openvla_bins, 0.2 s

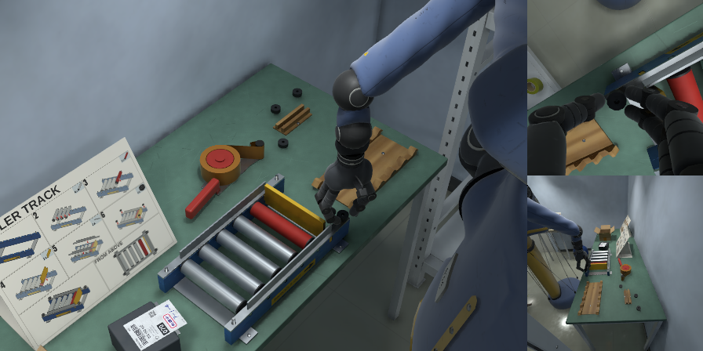R 194 87 1813, 0 69 72, -97 18 -18, 28, tips 0 -26 176, 15 23 178, -15 25 178. Base. Camera 1460, 1 -70 -72

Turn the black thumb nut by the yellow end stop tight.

128 127 128 128 78 76 48 128 128 128 128 128 128 128 128 128 128 128 128
